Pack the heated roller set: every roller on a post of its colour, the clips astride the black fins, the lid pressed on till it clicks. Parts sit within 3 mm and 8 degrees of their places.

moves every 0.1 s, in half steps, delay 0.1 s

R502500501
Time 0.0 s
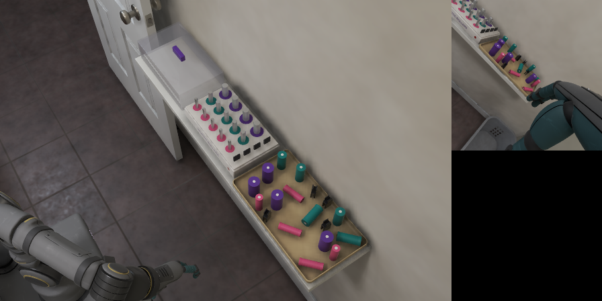C556 R454774347500600500586500552080t513490603i518589604m503590605e367736371

B504499500
B515498502
B530496504
B543495505
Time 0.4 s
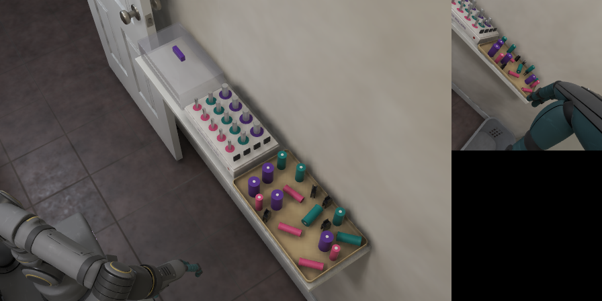C556 R457774349501600500585499552080t513490603i518589604m503590605e369736372

B553493506
B560492507
B562492507
B560493507
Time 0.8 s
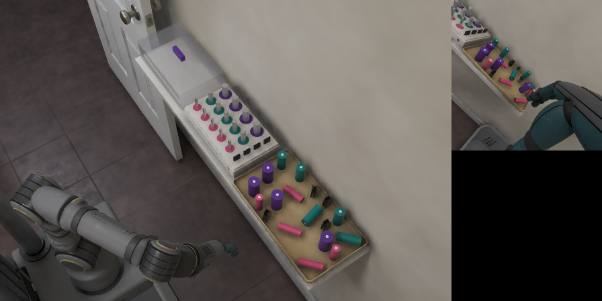C556 R475774359500600500584500553080t513490603i518589604m503590605e388736381

B553493506
B543494505
B529496503
B514499502
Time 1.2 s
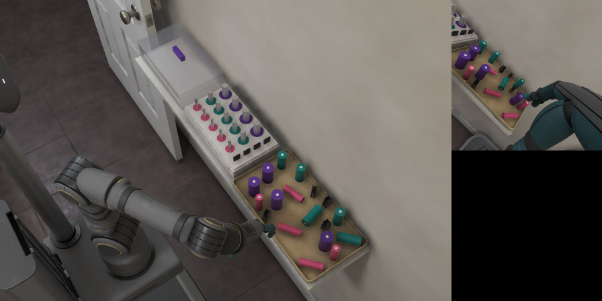C556 R498775371500600500584500555080t513490603i518589604m503590605e408736390

hold
hold
hold
hold
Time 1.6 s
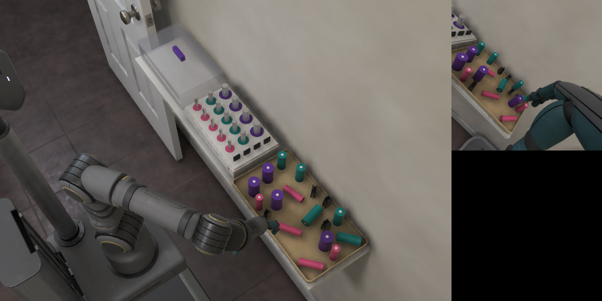C556 R499774372500600500583500555080t513490603i518589604m503590605e411736392

R528502506500506500500t500501501i500499501m500498500
R557508511500514500500t500507501i500493501m500493500
R590524525500518500500t500511501i500488501m500488500
R613540537500520500500t500515501i500490500m500488500
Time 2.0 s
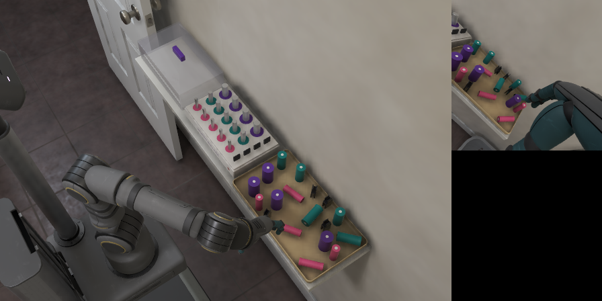C556 R503775373500600500585500552078t513494604i518583606m503585605e413736392

R623554549500520500500t500513500i500494499m500488500
R628562556500518500500t500505500i500493499m500495500
R627570559500516500500t500504500i500497500m500495500
R624576560499514497500i500496500m500497500
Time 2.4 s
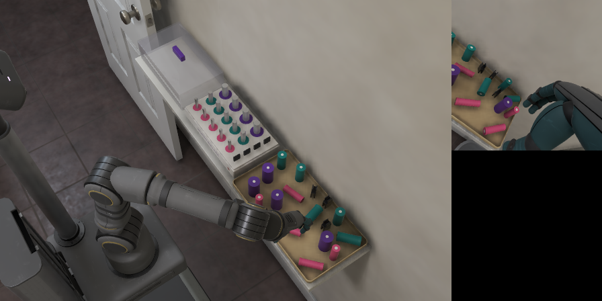C556 R521783380499600500590501543054t513506605i518573606m503573605e424736391

R620584560499514497500t500505500i500500499m500499500
R612592557499514497500t500512499i500494500m500497500
R596602549501514498500t500501500i500499500m500499500
R578608541501514498500t500497500
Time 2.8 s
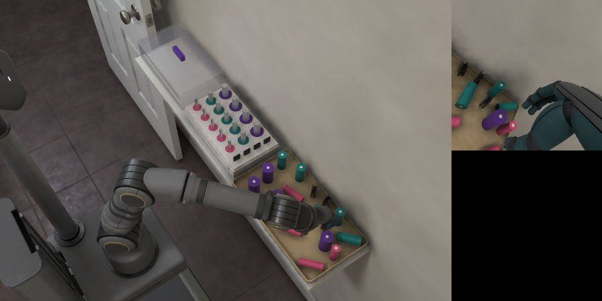C556 R539795389499600500593501536043t513514604i518569605m503570605e438740391

R551600528500512500500
R532584517500510500500
R514556509
hold
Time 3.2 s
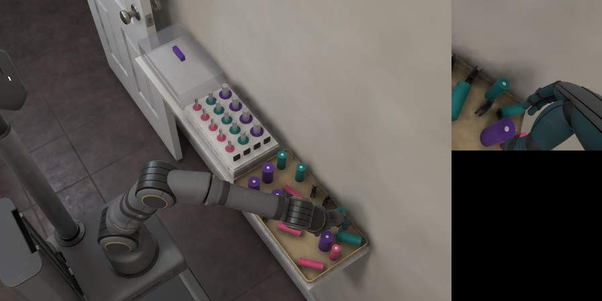C556 R547809393499600500595501531048t513509605i518570605m503570605e448745392

hold
hold
hold
hold
R500522500t500503500i500497500m500497500
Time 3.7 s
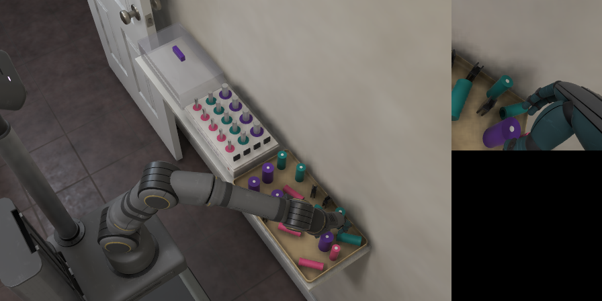C556 R548813393499600500595501530048t513509605i518570605m503570605e449746392

R500542500499500497500t500505500i500495500m500495500
R501558498i500495500m500495500
R501556498t500504500i500495500m500495500
R501538498t500504500i500495500m500495500
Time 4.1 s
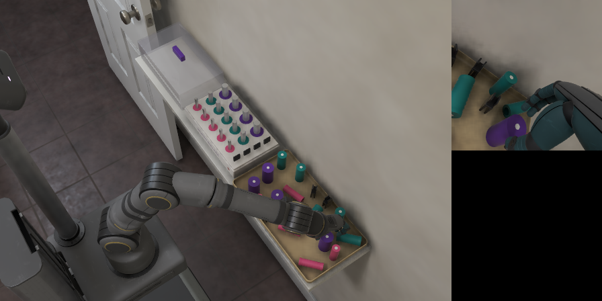C556 R548818393500600500595500530041t513512605i518566605m504566605e450746392

R500522500t500504500i500495500m500495500
Rt500504500i500495500m500495500
Rt500504500i500495500m500495500
Rt500501500i500495500m500495500
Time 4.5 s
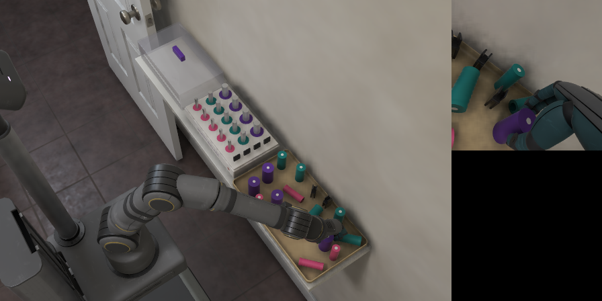C556 R548822393501600500595499530031t513516605i518560605m504560605e451747391

Rt500502499i500498499m500499499
Rt500508498i500496499m500499499
Rt501515497i500494498m500498499
Rt501515497i500492498m500496499
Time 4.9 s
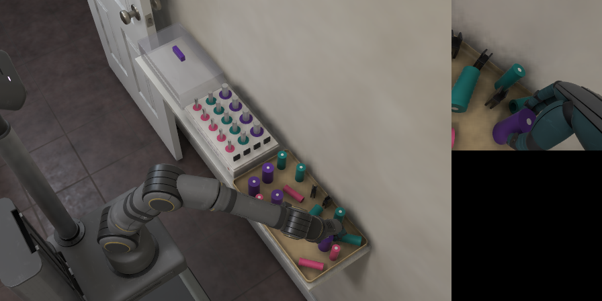C556 R548823393501600500595500530028t513517604i518558605m503558605e451747391

Rm500495499
R502494501i499491498
R499470502
R496442509
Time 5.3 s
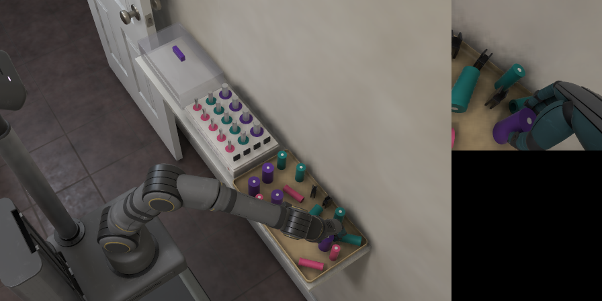C556 R548822393501600500595500530027t513518604i518558605m503558605e451747391

R483420536499504502500
R465416570501506503500
R451426601501508503500
R440440620500508500500
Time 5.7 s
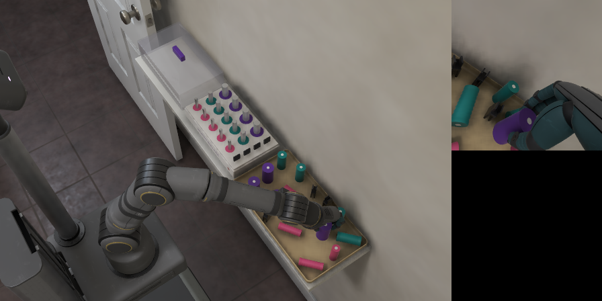C556 R545811399500600500596500528027t513518604i518558605m503558605e447744394

R435452629500508500500
R434462632500508500500
R435468635500508500500
R434472637500508500500
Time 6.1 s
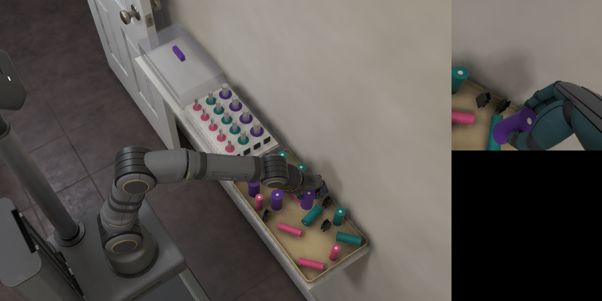C556 R535804418500600500597500524027t513518604i518558605m503558605e436740399

R434474637500510500500
R432476636502510501500
R432480636502510501500
R432482636502508501500
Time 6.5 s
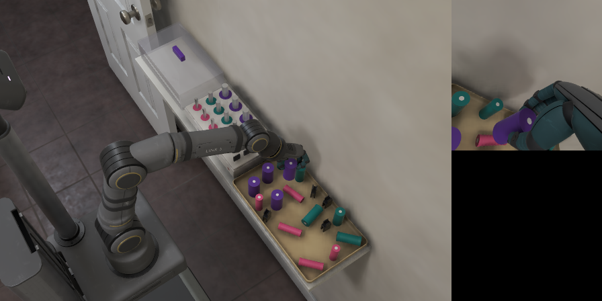C556 R525800439500600500598500519027t513518604i518558605m503558605e429738401

R431484638500508500500
R433484639500508500500
R433486639500508500500
R433486639502510501500
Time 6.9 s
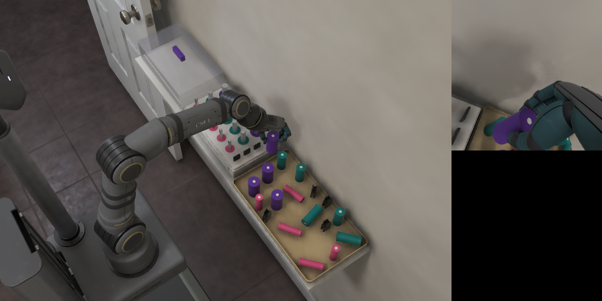C556 R514798460500600500599500515027t513518604i518558605m503558605e428738405

R431490638502510501500
R431492638502508501500
R431494638500508500500
R432496636500508500500
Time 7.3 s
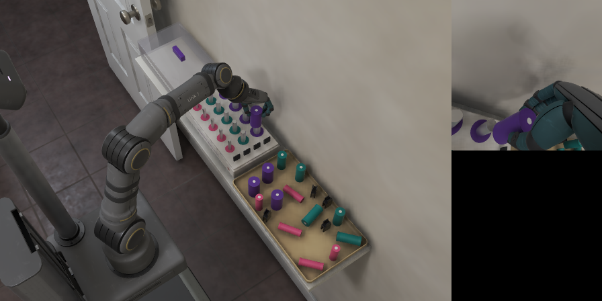C556 R503796482499600500599501510027t513518604i518558605m503558605e430740413

R434498631501508498500
R440502620501508498500
R453510595
R466516568502504501500
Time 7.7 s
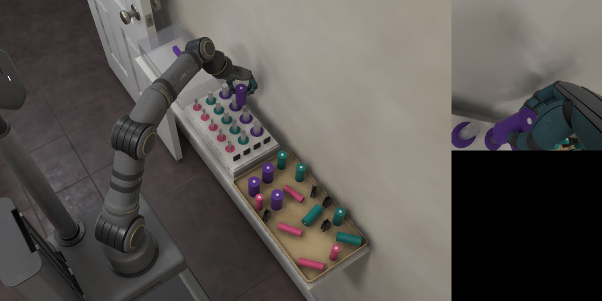C556 R493796501500600500600500506027t513518604i518558605m503558605e431746425

R480514537
hold
R497504505
R502500501500500500500
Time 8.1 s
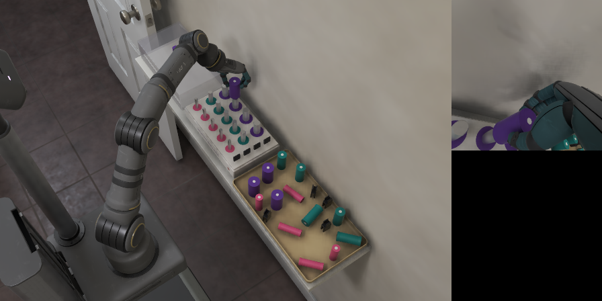C556 R489798508500600500600500505027t513518604i518558605m503558605e432751432

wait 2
R501498498
R501500498
R499502497499500497500
R500504496498500495500
